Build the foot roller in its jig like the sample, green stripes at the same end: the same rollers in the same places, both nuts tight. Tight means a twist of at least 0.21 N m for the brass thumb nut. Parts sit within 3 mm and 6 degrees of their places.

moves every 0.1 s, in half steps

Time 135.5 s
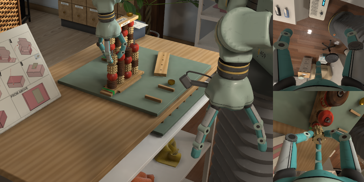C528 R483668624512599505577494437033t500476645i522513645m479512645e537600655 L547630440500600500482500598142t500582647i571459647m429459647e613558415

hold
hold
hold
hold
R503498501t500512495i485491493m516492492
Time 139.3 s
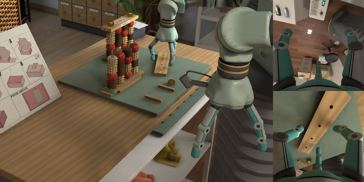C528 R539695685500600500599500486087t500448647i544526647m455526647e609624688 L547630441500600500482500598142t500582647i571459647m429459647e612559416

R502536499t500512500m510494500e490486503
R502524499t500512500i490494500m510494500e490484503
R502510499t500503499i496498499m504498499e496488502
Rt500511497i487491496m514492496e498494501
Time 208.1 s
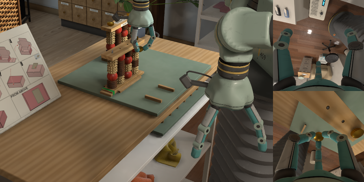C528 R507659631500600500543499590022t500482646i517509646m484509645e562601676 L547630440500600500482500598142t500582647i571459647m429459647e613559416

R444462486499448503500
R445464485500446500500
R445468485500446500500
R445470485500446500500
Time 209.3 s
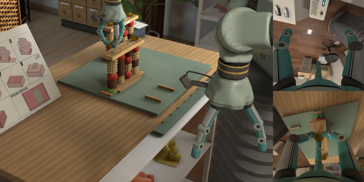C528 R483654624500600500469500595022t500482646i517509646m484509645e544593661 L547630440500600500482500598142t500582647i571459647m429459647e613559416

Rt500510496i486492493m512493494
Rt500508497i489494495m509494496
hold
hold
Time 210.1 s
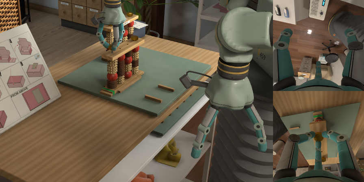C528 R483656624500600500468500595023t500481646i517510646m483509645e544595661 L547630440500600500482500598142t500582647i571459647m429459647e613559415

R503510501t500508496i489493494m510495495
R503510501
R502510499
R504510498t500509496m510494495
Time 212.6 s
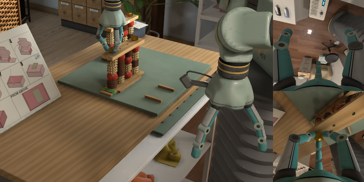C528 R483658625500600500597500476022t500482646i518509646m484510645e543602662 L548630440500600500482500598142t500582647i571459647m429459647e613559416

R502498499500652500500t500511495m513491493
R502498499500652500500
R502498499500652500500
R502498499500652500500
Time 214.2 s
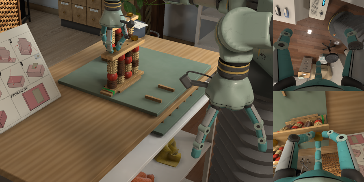C528 R483658625500600500405500470022t500481646i517509646m484509645e542613661 L548630440500600500482500598142t500582647i571459647m429459647e613559416

R502498499t501508497i490496496m508495496
Ri489495495
Rt500507497i491496496m507496496
R502500499500496500500t500502499i497499499m503498499
R502500499500486500500t500499500i501500500m499500500
R502500499500448500500t500498500i502501500m498501500
R502500499500406500500t500497500i503502500m497502500
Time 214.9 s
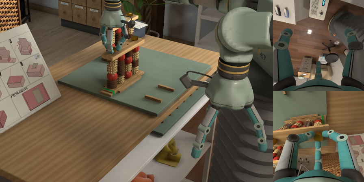C528 R483658625500600500407500462026t500479646i518510646m482509646e542613661 L548630440500600500482500598142t500582647i571459647m429459647e613559416

R502500499500372500500t500497500i503502500
R503498501500354500500
R503498501500348500500t500498500m499501500
R503496501501346502500t500498500i501501500m498502500
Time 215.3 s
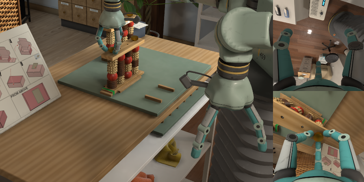C528 R483659625500600500454500411032t500476646i521512646m480511646e543610662 L547630440500600500482500598142t500582647i571459647m429459647e613559416

R503496501501344502500i501501500m498502501
R502496499500344500500
R502498499500344500500
R502498499500344500500t500499500
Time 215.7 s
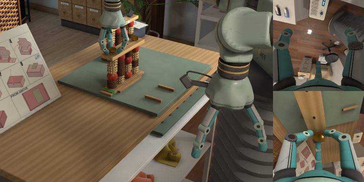C528 R483659625500600500525500403035t500474646i522512646m478513646e543607662 L548630440500600500482500598142t500582647i571459647m429459647e613559415

R504498500500344500500
R504496500498344501500i501501500
R503496501498346501500
R503496501498346501500
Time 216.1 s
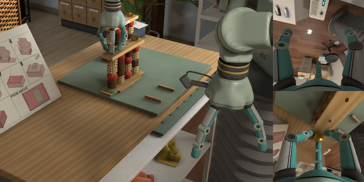C528 R483659625500600500588500453036t500474646i522513646m478513646e543604662 L547630440500600500482500598142t500582647i571459647m429459647e613559416

R503498501500344500500
R502498499501344502500
R502498499501344502500
R502496499500344500500
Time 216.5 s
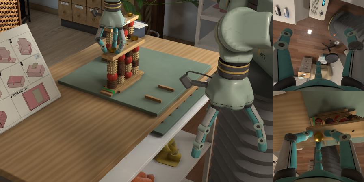C528 R483659625500600500591500542037t500474646i523513646m478513646e543601662 L547630440500600500482500598142t500582647i571459647m429459647e613559416

R503496501500344500500
R503496501500344500500
R503498501498344501500
R502498499498344501500
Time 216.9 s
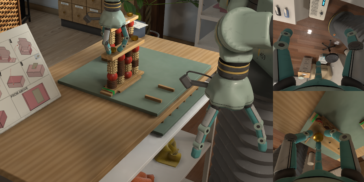C528 R483659625500600500530500595037t500474646i523513646m478513646e544599662 L547630440500600500482500598142t500582647i571459647m429459647e613559416

R502498499500344500500
R502496499500344500500
R503496501500344500500
R504496500500344500500
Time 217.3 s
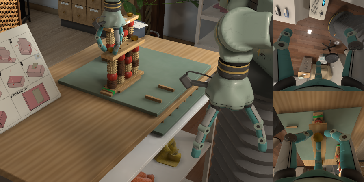C528 R483659625500600500450500587037t500474646i523513646m478513646e544596661 L547630440500600500482500598142t500582647i571459647m429459647e613559416

R503498501498344501500
R503498501498352501500
R503498501500390500500
hold
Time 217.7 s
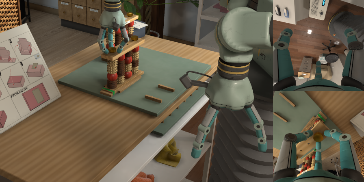C528 R483659625500600500404500527037t500474646i523513646m478513646e544595661 L548630440500600500482500598142t500582647i571459647m429459647e613559416

hold
hold
hold
hold
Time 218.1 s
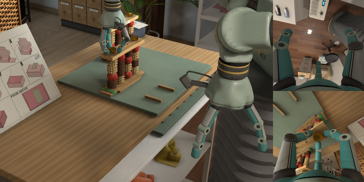C528 R483659625500600500401500515037t500474646i523513646m478513646e544594661 L547630440500600500482500598142t500582647i571459647m429459647e613559416

R504496498500506500500t500504500i497498500m504498500
R502498499500518500500
R502498499500556500500t500504500i497498500m504498500
R503498501500598500500t500504500i497498500m504498500
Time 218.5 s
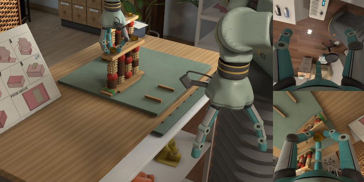C528 R483659625500600500403500524030t500477646i520512646m481511647e544594661 L548630440500600500482500598142t500582647i571459647m429459647e613559416

R503498501500630500500t500504500i497498500e500506500
R503496501500646500500t500499500i496498500m500499500
R502498499500652500500t500504498i496498498m505496497
R502498499500654500500t500512495i487493493m516490492
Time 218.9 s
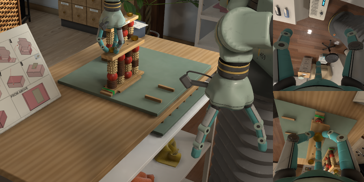C528 R483659625500600500442500582025t500479646i517510646m483511647e544596661 L548630440500600500482500598142t500582647i571459647m429459647e613559416

R504498498500656500500t500519491i479488487m523486485
R502496499501656502500t500515493i482490490m520487488
R502496499501656502500t500511495i487493493m515490491
R502496499500656500500t500512494i485493492m516489490
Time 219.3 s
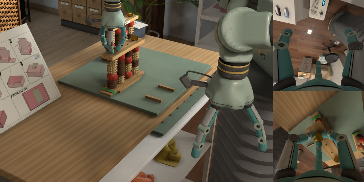C528 R483659625500600500521500598022t500481646i516509645m484510646e544598662 L547630441500600500482500598142t500582647i571459647m429459647e613559416

R502496499500656500500t500511495i487493493m515489491
R502496499500656500500t500512494i485492492m517488490
R502496499500656500500t500514494i483491491m519487489
R502496499500656500500t500515493i482490490m519487488
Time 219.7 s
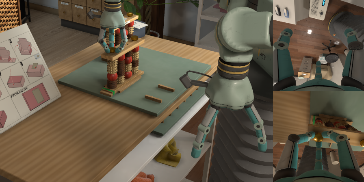C528 R483659625500600500586500551022t500481646i516509645m484511646e544601662 L547630440500600500482500598142t500582647i571459647m429459647e613559416

R502496499500656500500t500514493
R502496499500656500500i482491490
R502496499500656500500
R502496499500656500500
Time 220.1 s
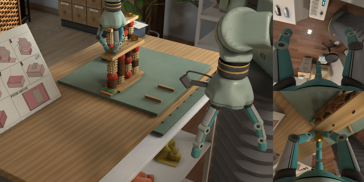C528 R483659625500600500596500471022t500482645i516509645m484511646e543603662 L547630440500600500482500598142t500582647i571459647m429459647e613559416

R502496499500656500500
R502496499500656500500
R502496499500656500500
R502496499500656500500
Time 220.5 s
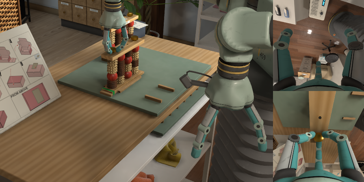C528 R483659625499600500543500410022t500481646i516509645m484511646e543606662 L547630440500600500482500598142t500582647i571459647m429459647e613559416

R502496499499656498500
R502496499500656500500
R502496499500656500500t500511495i485493492m515488491
R502496499500656500500t500510496i487494494m513490493
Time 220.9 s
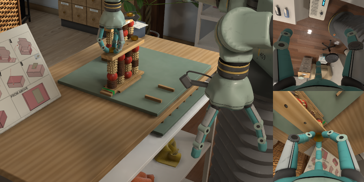C528 R483659625500600500463500407022t500481646i516509645m484510646e543610662 L547630440500600500482500598142t500582647i571459647m429459647e613559416

R502496499500656500500t500512495i485493492m516489491
R502496499500648500500t500514494i483492491m518488490
R502496499500610500500t500510495i488495494m513491493
Rt500510496
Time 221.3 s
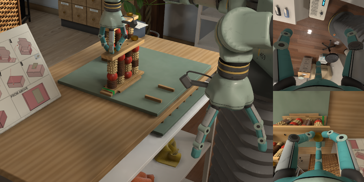C528 R483659625500600500412500453022t500481646i516509645m484510646e542613661 L547630440500600500482500598142t500582647i571459647m429459647e613559416

Rt500509496i489495495m512491494
R503496501500510500500
hold
hold
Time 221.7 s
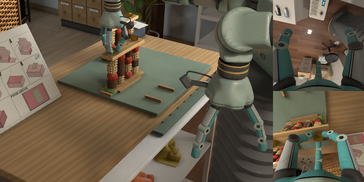C528 R483659625500600500404500471022t500480646i516509645m484510646e542614661 L547630440500600500482500598142t500582647i571459647m429459647e613559416

hold
Ri490496495m511492493
Rm511492494
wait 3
R504496500500496500500t500505498i495498498m506496497
R505494502500486500500t500499500i499500500m501500500
R505494502500448500500t500498500i501501500m499501500
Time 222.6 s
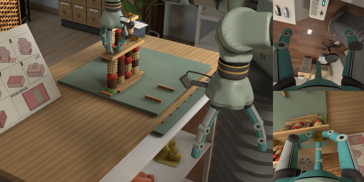C528 R483659625500600500405500468025t500479646i517510646m483511647e542613661 L547630440500600500482500598142t500582647i571459647m429459647e613559416

R503496501500406500500t500497500i502501500m498501500
R503496501500370500500t500496500i503501500m497501500
R502496499498354501500t500497500m497501500
R504496500498346501500
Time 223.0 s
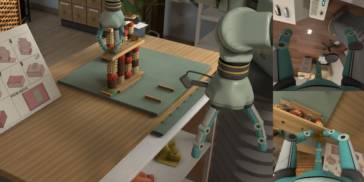C528 R483659625500600500444500417032t500475646i520512646m480512647e543611662 L548630440500600500482500598142t500582647i571459647m429459647e613559416

R502498499500344500500m498501500
R503498501501344502500t500499500i501501500m498501500
R502498499500344500500
R503498501500344500500i501501500
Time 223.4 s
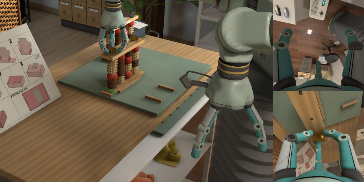C528 R483659625500600500523500403034t500475646i521512646m478513647e543607662 L547630440500600500482500598142t500582647i571459647m429459647e613559416

R503496501500344500500
R503496501500344500500
R502496499498344501500i501500500
R502498499498344501500
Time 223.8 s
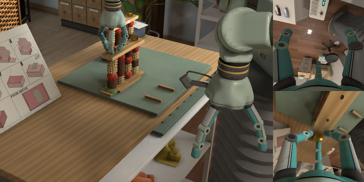C528 R483659625500600500582500443035t500474646i522513646m478513647e543604662 L547630440500600500482500598142t500582647i571459647m429459647e613559416

R504498498498344501500
R504498500501344502500
R503498501501344502500
R503496501501344502500
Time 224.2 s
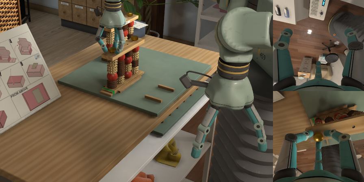C528 R483659625500600500595500532035t500474646i522513646m478513647e544602662 L547630440500600500482500598142t500582647i571459647m429459647e613559416

R503496501500344500500
R502496499500344500500
R502498499500344500500
R502498499500344500500
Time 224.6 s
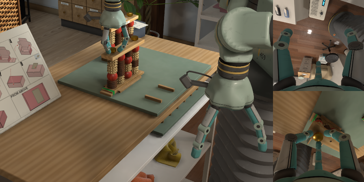C528 R483659625500600500541500591035t500474646i522513646m478513647e544599662 L547630440500600500482500598142t500582647i571459647m429459647e613559416

R503498501500344500500
R503496501500344500500
R504496500498344501500
R502496499498344501500
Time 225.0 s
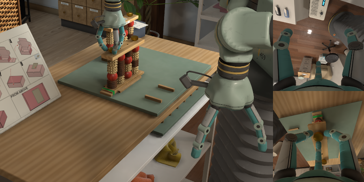C528 R483659625500600500460500592035t500474646i522513646m478513647e544597662 L547630440500600500482500598142t500582647i571459647m429459647e613559416

R504498498500344500500e496478491
R502498499500344500500
R502496499500350500500
R503496501500390500500
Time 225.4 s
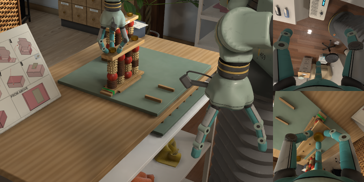C528 R483659625500600500406500534035t500474646i522513646m478513647e544594661 L547630440500600500482500598142t500582647i571459647m429459647e613559416

R503498501500434500500
R503498501
hold
hold
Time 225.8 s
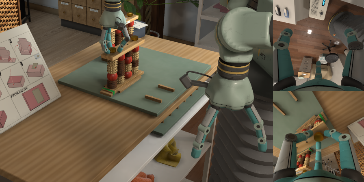C528 R483659625500600500401500515035t500474646i522513646m478513647e544593661 L547630440500600500482500598142t500582647i571459647m429459647e613559416

hold
R503496501500506500500t500503500i497498500m504497499
R503496501500518500500t500504500i496498500m505497499
R503498501500556500500t500504500m504497500
R503498501500598500500t500504500i496498500m504498500
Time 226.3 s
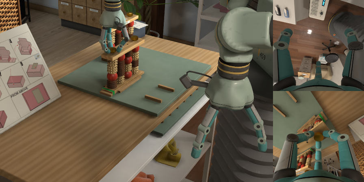C528 R483659625500600500403500524028t500478646i519511646m482510646e544593661 L547630440500600500482500598142t500582647i571459647m429459647e613559416

R503498501500630500500t500501500i499500500m501500500
R503498501500646500500t500505498i492496497m507496497
R502498499500652500500t500512494i484491491m515490491
R502498499500656500500t500517491i478488486m521486486
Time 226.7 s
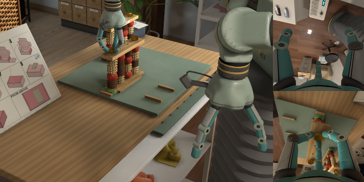C528 R483659625500600500442500581023t500480646i517509646m484510646e544595661 L547630440500600500482500598142t500582647i571459647m429459647e613559416

R502498499500656500500t500514493i481490489m517489489
R504496498500656500500t500516492i480489488m520488488
R503496501500656500500t500517492i479489488m521487487
R503496501500656500500i479488487m521487486
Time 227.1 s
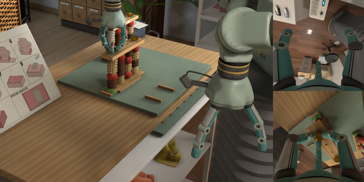C528 R483659625500600500521500598021t500481645i517509645m485509645e544598662 L548630440500600500482500598142t500582647i571459647m429459647e613559416

R503496501502656499500
R503496501502656499500
R503496501502656499500
R503496501500656500500i479489487m520487487
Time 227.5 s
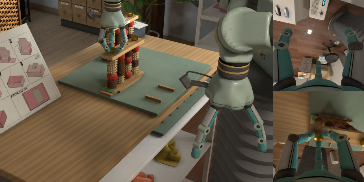C528 R483659625500600500586500551021t500481645i517509645m485509645e544600662 L547630440500600500482500598142t500582647i571459647m429459647e613559415

R503496501500656500500
R503496501500656500500
R503496501500656500500
R503496501502656499500
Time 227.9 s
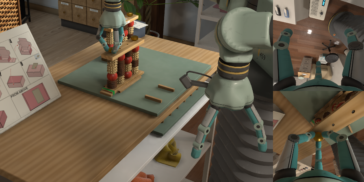C528 R483659625500600500598500481021t500481645i516509645m484509645e544603662 L547630440500600500482500598142t500582647i571459647m429459647e613559415

R503496501502656499500
R503496501500656500500
R503496501500656500500
R503496501500656500500
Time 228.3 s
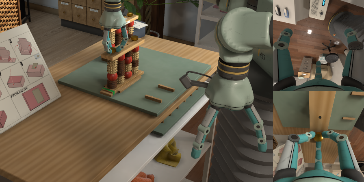C528 R483659625500600500544500410021t500481645i516509645m484509645e543606662 L547630440500600500482500598142t500582647i571459647m429459647e613559415

R504496500500656500500
R503496501500656500500
R503496501500656500500t500516492i480488488m519487487
R504496500500656500500
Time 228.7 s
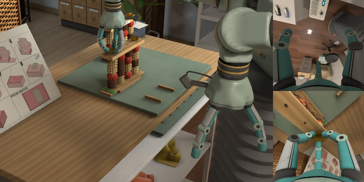C528 R483659625500600500463500407021t500481645i516509645m484509645e543609662 L547630440500600500482500598142t500582647i571459647m429459647e613559415

R504496500500656500500
R504496500500648500500
R504496500500610500500
R504496500500566500500
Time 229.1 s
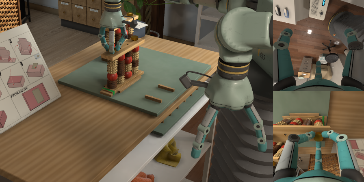C528 R483659625500600500412500453021t500481645i517509645m484509645e543613662 L547630440500600500482500598142t500582647i571459647m429459647e613559415

hold
hold
hold
hold
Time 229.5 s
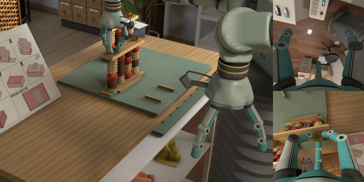C528 R483659625500600500404500471021t500481645i517509645m484509645e542613661 L547630440500600500482500598142t500582647i571459647m429459647e613559415

R503496501498496501500t500512494i484491491m514490491
R504496500498486501500t500504499i494497498m505496498
R504496500500448500500t500499500i501500500m499500500
R504496500500406500500t500498500i502501500m499501500
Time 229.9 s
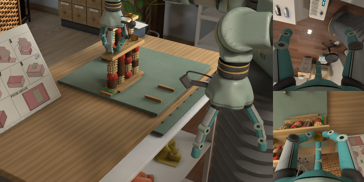C528 R483659625500600500409500459025t500480646i517511646m482510646e543613662 L547630440500600500482500598142t500582647i571459647m429459647e613559415

R502496499500370500500t500497500i503501500m498502500
R502496499500354500500t500496500i503501500
R502496499500346500500t500498500m499502500
R502498499500344500500t500498500m498501500
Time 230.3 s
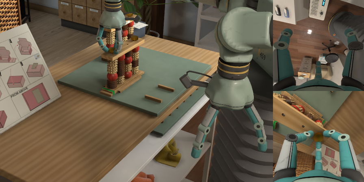C528 R483659625500600500462500407031t500477646i520512646m480512646e543610662 L547630440500600500482500598142t500582647i571459647m429459647e613559416

R503498501500344500500i501500500m498501500
R503498501500344500500t500498500i502501500m498501500
R503496501498344501500m498501500
R502496499498344501500t500498501
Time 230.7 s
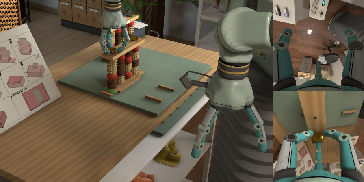C528 R483659625500600500543500410035t500475646i522513646m478513646e543607662 L547630440500600500482500598142t500582647i571459647m429459647e613559416

R503496501498344501500i501501501
R502498499501344502500
R503498501501344502500
R503498501501344502500
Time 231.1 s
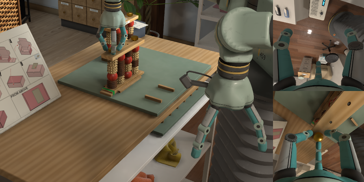C528 R483659625500600500596500471037t500473647i523514647m478513646e543604662 L547630440500600500482500598142t500582647i571459647m429459647e613559416

R502496499500344500500
R503496501500344500500
R502496499500344500500
R503498501500344500500
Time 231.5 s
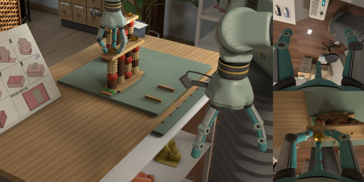C528 R483659625500600500586500551037t500473647i523514647m478513646e544601662 L547630440500600500482500598142t500582647i571459647m429459647e613559416

R504498498500344500500
R504498500500344500500
R504496498498344501500
R502496499498344501500
